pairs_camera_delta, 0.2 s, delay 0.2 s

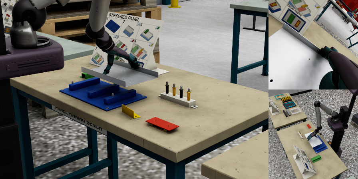R -68 -70 1915, 3 95 32, 78 -23 58, 96, tips 13 -31 110, 21 130 107, 4 129 109, -13 132 104, -30 123 86. Camera 653, -2 -95 -32

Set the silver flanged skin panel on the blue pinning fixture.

position x=-69 y=+26 z=+14 rotation rx=+0.1 ry=-0.9 rz=-0.4 thumb thumb_x=+10 thumb_y=-26 thumb_z=-31 index index_x=-1 index_y=+7 index_z=-6 middle middle_x=-1 middle_y=+24 middle_z=-19 ring ring_x=-1 ring_y=+5 ring_z=-3 little little_x=-1 little_y=+2 little_z=-3
